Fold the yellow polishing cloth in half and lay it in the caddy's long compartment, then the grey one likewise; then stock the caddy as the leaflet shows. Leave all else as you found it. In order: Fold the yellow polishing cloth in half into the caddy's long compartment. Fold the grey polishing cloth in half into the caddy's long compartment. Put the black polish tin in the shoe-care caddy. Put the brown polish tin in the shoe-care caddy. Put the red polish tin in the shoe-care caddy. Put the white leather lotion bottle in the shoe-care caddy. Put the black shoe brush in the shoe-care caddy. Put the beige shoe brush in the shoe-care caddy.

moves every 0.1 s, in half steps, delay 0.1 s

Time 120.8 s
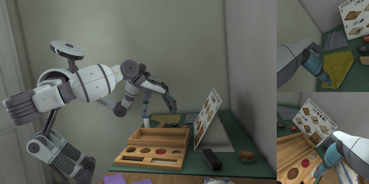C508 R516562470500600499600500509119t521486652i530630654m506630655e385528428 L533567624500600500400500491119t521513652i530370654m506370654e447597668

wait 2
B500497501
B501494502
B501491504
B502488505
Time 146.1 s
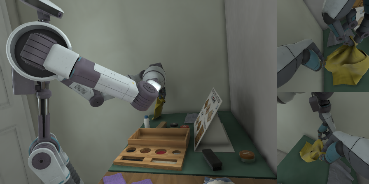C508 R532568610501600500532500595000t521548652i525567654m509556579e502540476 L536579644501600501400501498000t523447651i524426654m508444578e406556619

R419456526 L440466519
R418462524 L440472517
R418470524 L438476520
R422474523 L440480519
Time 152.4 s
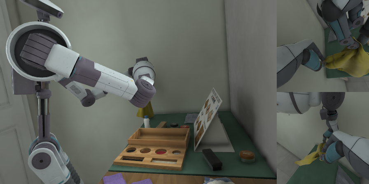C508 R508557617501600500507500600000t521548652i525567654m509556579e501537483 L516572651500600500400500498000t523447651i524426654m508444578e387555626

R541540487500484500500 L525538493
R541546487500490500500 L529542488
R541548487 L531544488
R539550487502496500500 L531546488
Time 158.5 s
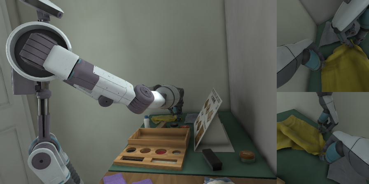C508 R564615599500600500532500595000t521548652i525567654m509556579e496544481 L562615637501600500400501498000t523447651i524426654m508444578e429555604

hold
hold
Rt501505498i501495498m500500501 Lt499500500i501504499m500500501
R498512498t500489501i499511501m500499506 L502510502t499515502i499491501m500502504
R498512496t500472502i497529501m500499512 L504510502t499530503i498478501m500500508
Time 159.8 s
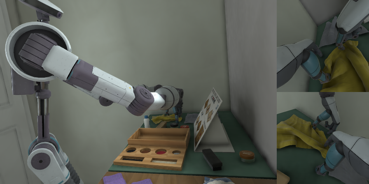C508 R562616597500600500532500595065t522499651i521614653m509554593e497546478 L563615637501600500400501498058t522499651i521395653m508445593e431554603

R501506492t501531501i503471499m500499496 L512506501t500485502i499496501
R501508490t501534499i503469498 L512506501t500489502i501511502m500500499
R501510492t501529497i503477497m500500496 L510506499t500482501i502524500m500501496
R500510496t499499500i498513501m500501503 L510508499t501476499i504533497
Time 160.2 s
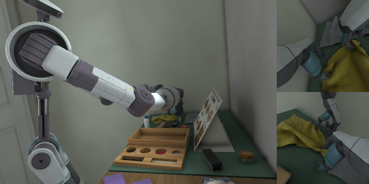C508 R562615595500600500532500595028t522521653i524584653m509553589e497547475 L565615637500600500400500498052t521491653i521392655m508445592e434552602

R500508498t499486501i497526502m500500503 L508510501t501477498i503529496m500500496
R500508496t499480501i497530501m500500505 L508510501t501477497i502519497m500500496
R499510494t499486501i498525500 L510510501t500506500i498480503m500500503
R501510494t500497500i499518499 L512508501t499514500i497475503m500500503
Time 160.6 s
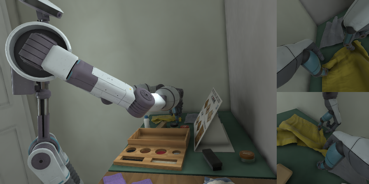C508 R561615594500600500532500595046t521512653i521601654m509554592e497548473 L566615637499600500400499498016t522472652i524425651m509446587e435551602

R500508496t500501500i499512499 L510508501t500518501
R499510494t500502500i500494501 L508510501t500508500i499485500m500499503
R497508494i501489501 L508510501t500501500i499488500
R499508492i501488501 L508508501t500498500i499488500
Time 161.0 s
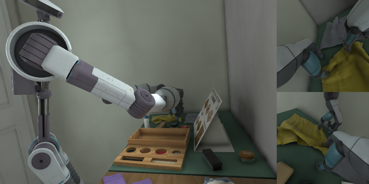C508 R561615593500600499532501595050t521513653i520613654m509554593e497548472 L568615637500600500400500498044t521488653i522403654m509446592e437550602

R499510492i501492500 L508508499i499491500
R499510492 Lt500496500
R499510492t500497500i500496500 Lt500495500
Rt500495500i500496500 L504508500t500494500i499497501
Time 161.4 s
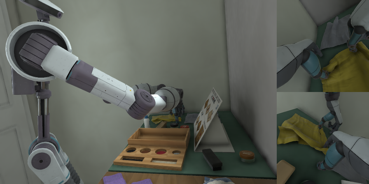C508 R561615592500600500532500595042t521516653i521604654m509554593e497549471 L569615637500600500400500498048t521489653i521396654m509445593e438549601

Lt500494500
Rt501494500 Lt500494500i499498501
Rt501494500 Li500498500
Rt501494500
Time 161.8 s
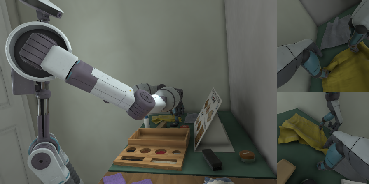C508 R561615592500600500532500595044t521514653i521603654m509554593e497549471 L569615637501600500400501498043t521484653i521397655m509445593e438549601

R502504498 L504506500i500498500
R502496498t501495500 L504496500
R502480498t500499500 L500480500i500499500
R502458500t500502500i501498500 L494458503t500501500i500501500
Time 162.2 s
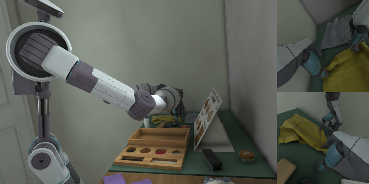C508 R561614591500600500532500595048t522509653i521601654m509554593e497549469 L569613637500600500400500498042t521482653i521396655m509445593e437550602

R500444500t499503500i500501500 L484444504t500503500i500503499
R496450498i500502500 L470450506
R496464498 L470466506
R500476500t500501500i500502500 L481478506
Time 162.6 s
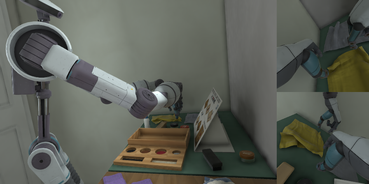C508 R560603591501600500532500595046t521512653i521602654m509554593e500547467 L564602638501600501400501498042t521485653i521399654m509445593e431551606

R502488500 L492486503
hold
R500502500
hold
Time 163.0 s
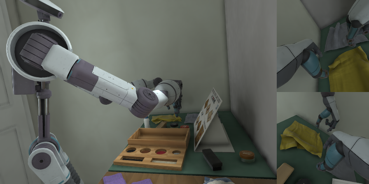C508 R561601591500600500532500595046t521512653i522603654m509554593e500546467 L563600639500600500400500498043t521485653i521399654m509445593e430551607

hold
hold
hold
R498506500 L500506500
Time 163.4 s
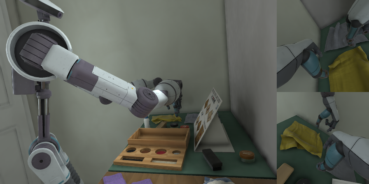C508 R561601591500600500532500595046t521512653i522603654m509554593e500546467 L563600639500600500400500498043t521485653i521399654m509445593e430551607

L498506500
hold
R500502500
L500502500
Lt500499500i500502500
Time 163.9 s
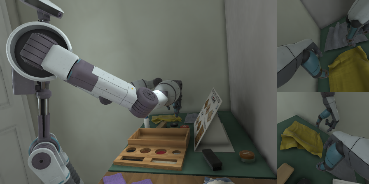C508 R561601592500600500532500595046t521512653i522603654m509554593e500546467 L563600639500600500400500498043t521485653i521399654m509445593e430551607

L493504493t500496500i500505500
L484502486t500492500i501508500
L468502472t500489500i501510500
L453500457t500489500i501511501
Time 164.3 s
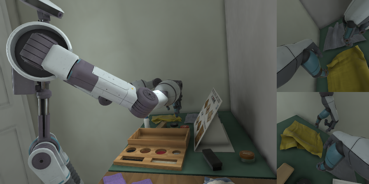C508 R561601592500600500532500595046t521512653i522603654m509554593e500546467 L561601637500600500400500498035t521480653i521404654m509445593e428553607

L439502443t500490500i501511501
L432502436t500491500i501511500
L430502434t500491500i501511500
L427502432498498502500t500490500i501511500
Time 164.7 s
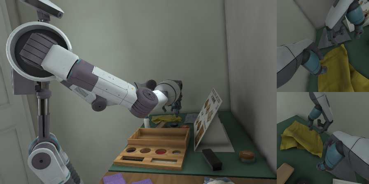C508 R561601592500600500532500595046t521512653i522603654m509554593e500546468 L546600623501600501400501498014t521467653i523419655m509445593e409565606

L427504432t501490500i501505500
L428504434t501494500i501506500
L436510439t500496500
L448520450t500499499i500503499
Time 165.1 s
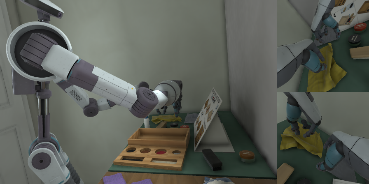C508 R561601592500600500532500595046t521512653i522603654m509554593e500546468 L531601609501600501400501497001t522458653i524427655m509445593e394573604

L468526470t500494498i501507498m500500498
L489528489t500498500i500501500m500501500
L500518500t500498500i500502500
Lt501495499i501505499m500500497
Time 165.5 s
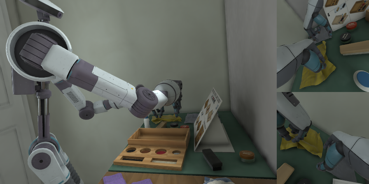C508 R561601592500600500532500595046t521512653i522603654m509554593e500546467 L527606605500600500400500497000t522455653i524430655m509446593e390575602

L500502500t500501500i500498500m500499500
Lm500500501
Lt499503501i499495501
Lm500500501
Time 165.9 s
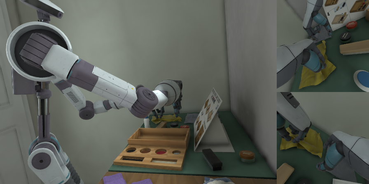C508 R561601591500600500532500595046t521512653i522603654m509554593e500546467 L527606605500600500400500497000t522455653i525429654m509446592e390575602

L500500500
L502498500
hold
L500498500
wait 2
L500510500
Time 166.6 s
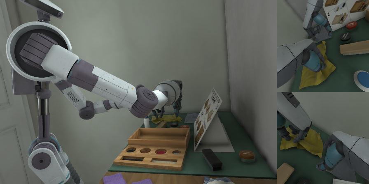C508 R561601592500600500532500595046t521512653i522603654m509554593e500546467 L527606605500600500400500497000t521455653i524428655m509446593e390575602

L500520498
L500534496
L502540498
L502536498
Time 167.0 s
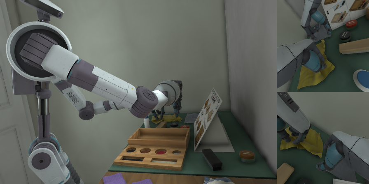C508 R561601592500600500532500595046t521512653i522603654m509554593e500546467 L527611605500600500400500497000t521455653i524428655m509446593e389576601

L500522498
L500510500
hold
hold
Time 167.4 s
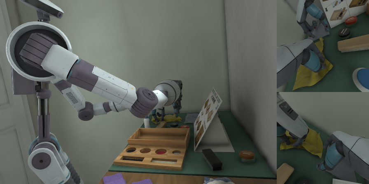C508 R561601591500600500532500595046t521512653i522603654m509554593e500546468 L527614604500600500400500497000t521455653i524429655m509446593e389576600

hold
Li500499501
hold
L500512498i500498501
hold
L498512498
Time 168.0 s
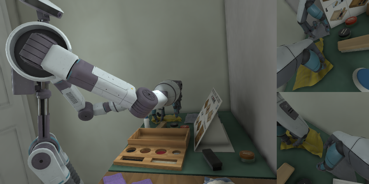C508 R560602591500600500532500595046t521512653i522603654m509554593e500546468 L527614604501600500400501497000t521455653i524430655m509446593e389577600

hold
Li499497501
hold
Li499496500
L498512498
L491512495
L485512490i499497501
L478512483t500498500i500501500
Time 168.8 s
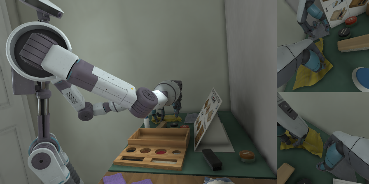C508 R561602591500600500532500595046t521512653i522603654m509554593e500546468 L526614604501600500400501497000t521455653i524426655m509446593e387577600

L473514477t501495499i501508498m500500497
L471514477t501492498i502513497m500501496
L471514477t500502501i501508499m500500501
L471514479i501506499m500500502
